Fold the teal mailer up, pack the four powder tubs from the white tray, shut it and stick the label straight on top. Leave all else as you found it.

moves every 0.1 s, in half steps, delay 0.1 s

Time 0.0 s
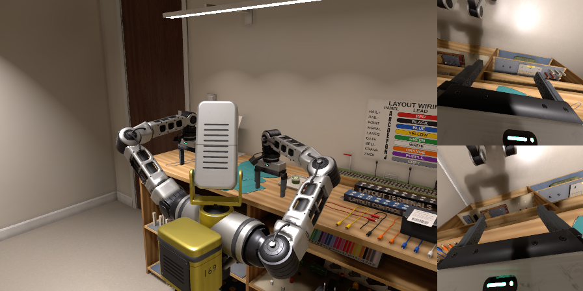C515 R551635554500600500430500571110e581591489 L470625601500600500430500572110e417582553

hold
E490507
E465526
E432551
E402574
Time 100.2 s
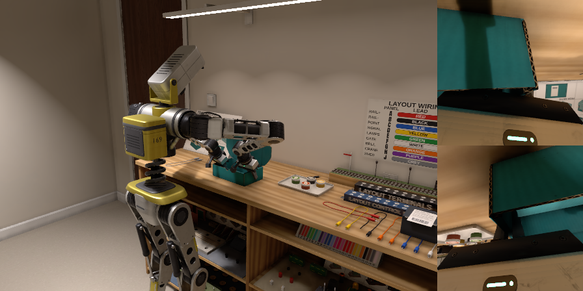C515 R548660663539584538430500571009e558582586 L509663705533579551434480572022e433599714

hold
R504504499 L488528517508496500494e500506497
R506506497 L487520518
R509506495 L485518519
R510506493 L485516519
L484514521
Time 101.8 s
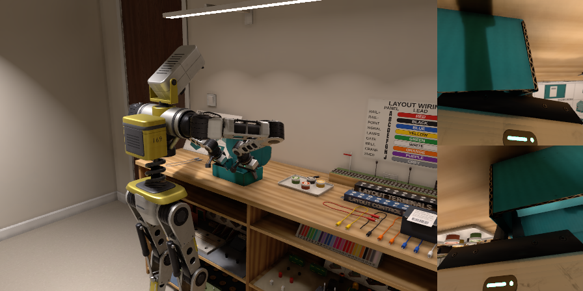C515 R547660663538584539430499571009e558582586 L508663705533579551433481572020e432599715

L482538525510498502500
hold
hold
R509504497497500500508 L487520515511496498510
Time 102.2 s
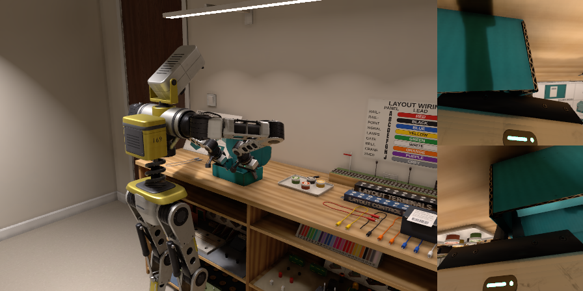C515 R547660663538584539430499571009e558582586 L508663705533579551433481572020e432599715

R504498502497498500519 L490498507510492496500
R500474503496498504500 L495468494496494498500e498484507
R494450500494498508500 L496438484480496502500e492464515
R493440493490500512500 L496428484473496503500e485460519
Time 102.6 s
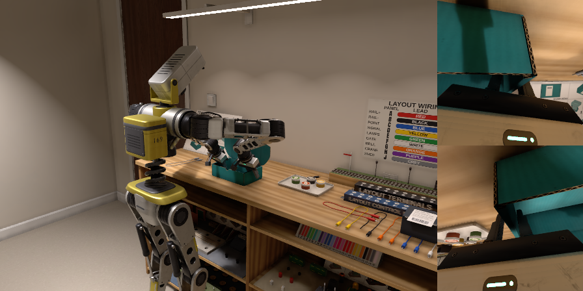C515 R547655663536586536429500570028e558578585 L506656704529583548430484570030e431595716

R492442491484500515500 L495438486470498503500
R492444494482500516500 L493446487470498503500
R493448496484500515500 L489448491470500503504
R496468496491500511500 L467460509473500506500
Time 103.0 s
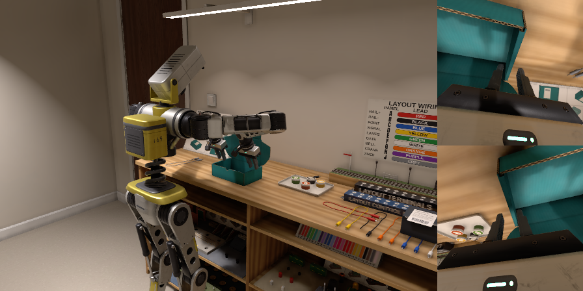C515 R546643661526593525429500570028e559570584 L505643701526592528429498571034e427590720

R499490499 L444474531477500508503
L432480542480502508500
L431480543481502506503
L432482542481500506500e423480512
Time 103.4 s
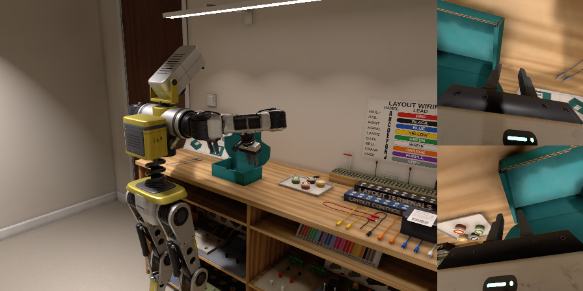C515 R546642661524594524429500570028e559569584 L493639708522596515430505571040e415587723

L436484537481500506500
L461488523
L486496508496500501500
hold
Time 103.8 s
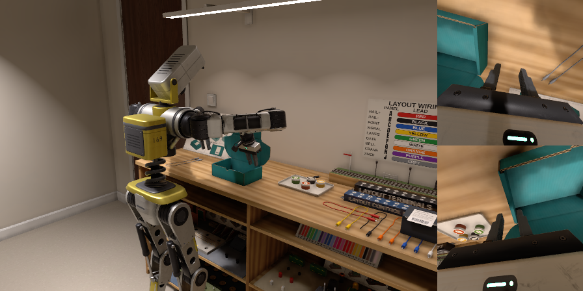C515 R546642661524594524429500570028e559569584 L482635714519598504430510570040e401584725

R500500500
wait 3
R499500499
hold
hold
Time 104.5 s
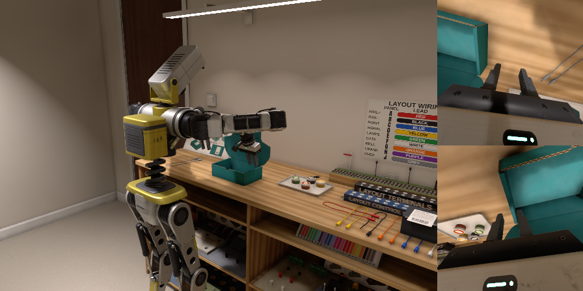C515 R545642661524594524429500570028e559569584 L482635714519598504430510570040e401584725

hold
B500500505
B500500519
L499500501 B500500537
B500500547
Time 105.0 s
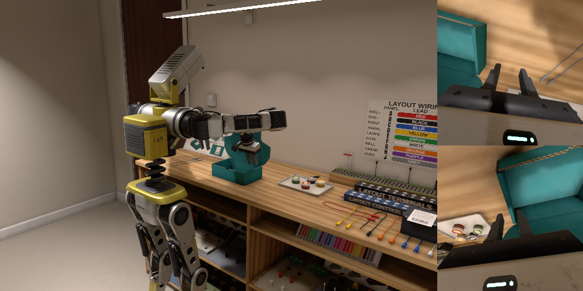C515 R544642663523594525427500569028e559569586 L480635715519598505428510569040e399584724

R497500503 B500500545
L500500500 B500500531
R502500499
R503500498 L502500499
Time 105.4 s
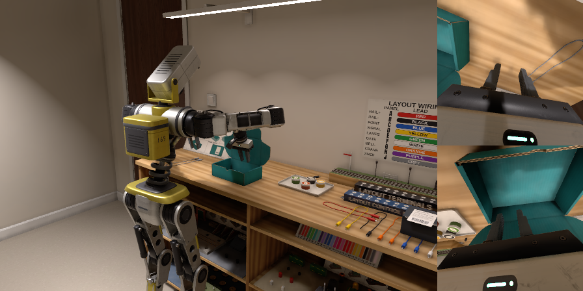C515 R535642677520594527419500559028e560569603 L465635720518598507420510559040e383584718

hold
hold
R500500500
hold
